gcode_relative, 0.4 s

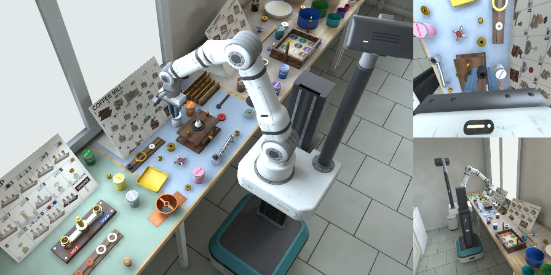R 117 -477 220, 0 -1 -100, 2 -100 1, 19. Base. Camera 895 287 1410, -50 -37 -78, -60 80 0

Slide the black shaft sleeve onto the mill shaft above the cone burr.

G91 G1 X-70.0 Y42.0 Z19.4 A0.0 B0.0 C0.0 S14.3
